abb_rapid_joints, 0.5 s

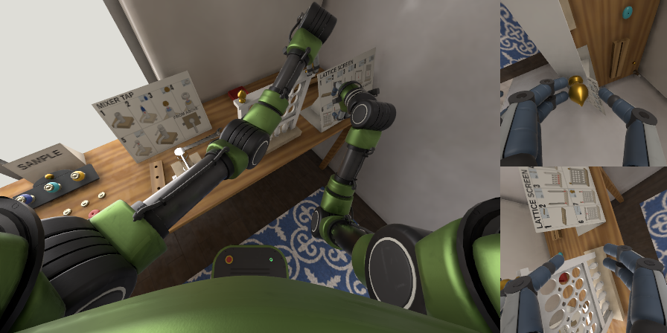R joints 14 17 129 20 -69 154, 639 -322 307, 63 -12 -76, -76 -26 -59, 57, tips 0 -38 145, 12 37 147, -12 36 146. L joints -35 66 56 -26 -67 -130, 772 -222 378, 34 -32 -88, 94 20 29, 44, tips 0 31 145, 12 -31 146, -12 -30 146. Torso joints 552. Base. Head 0 60. Camera 101 -2 770, 50 0 -87, 0 -100 0
T_ROB_R: MoveAbsJ [14.2,17.1,128.6,19.6,-69.2,153.7], vmax, fine, tool0;
T_ROB_R: g_MoveTo 57.5;
T_ROB_R: Set_thumb [0.0,-37.8,145.0];
T_ROB_R: Set_index [11.5,37.2,146.8];
T_ROB_R: Set_middle [-11.5,36.3,146.2];
T_ROB_L: MoveAbsJ [-35.2,65.9,56.5,-26.1,-66.9,-129.9], vmax, fine, tool0;
T_ROB_L: g_MoveTo 44.1;
T_ROB_L: Set_thumb [0.0,30.8,145.2];
T_ROB_L: Set_index [11.5,-31.0,146.5];
T_ROB_L: Set_middle [-11.5,-29.9,146.4];
Set_torso [552.3];
Set_base [0.0,0.0,0.0];
Set_head [0.1,60.0];

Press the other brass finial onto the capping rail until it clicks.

T_ROB_R: MoveAbsJ [14.2,17.1,128.7,19.6,-69.2,153.7], vmax, fine, tool0;
T_ROB_R: g_MoveTo 57.4;
T_ROB_R: Set_thumb [0.0,-38.1,145.1];
T_ROB_R: Set_index [11.5,37.1,146.9];
T_ROB_R: Set_middle [-11.5,36.6,146.3];
T_ROB_L: MoveAbsJ [-38.1,59.8,77.4,-27.5,-74.2,-133.5], vmax, fine, tool0;
T_ROB_L: g_MoveTo 44.5;
T_ROB_L: Set_thumb [0.0,31.2,145.1];
T_ROB_L: Set_index [11.5,-30.5,146.8];
T_ROB_L: Set_middle [-11.5,-29.3,146.3];
Set_base [-0.1,0.1,0.0];
